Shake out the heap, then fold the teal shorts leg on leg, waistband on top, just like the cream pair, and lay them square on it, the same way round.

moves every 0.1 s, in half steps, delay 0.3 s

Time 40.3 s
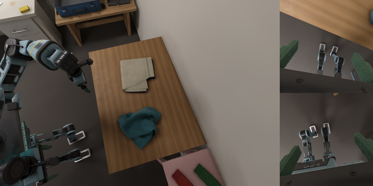C569 R405658229500600500543500410110e415618155 L422674331500600500544500410110e351634358

hold
B504500499
B513501496
B525502491
B537502487
B547503484
B555503481
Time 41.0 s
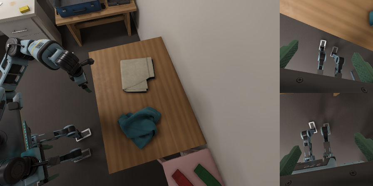C569 R411658231501600500542500409110e419618156 L429673332500600500542500409110e358634360

B561503479
B564504478
B564504479
B561503479
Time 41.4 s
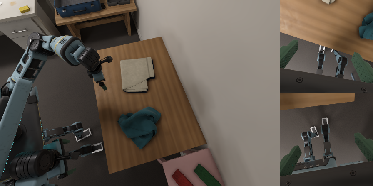C569 R430658236501600500537500407110e435618161 L453674337500600500537500407110e385634368

B555503481
B547503483
B538502487
B527502491
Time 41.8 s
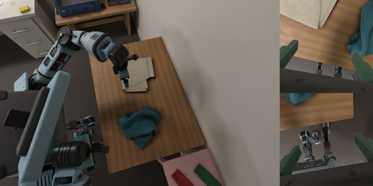C569 R454658242500600500531500405110e453618166 L484674340499600499531500405110e417634376

B515501495
hold
hold
hold
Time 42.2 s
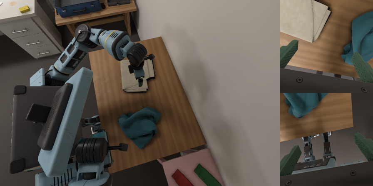C569 R466658244500600500528500404110e463618168 L498674341499600499528500404110e433634379

hold
hold
hold
hold
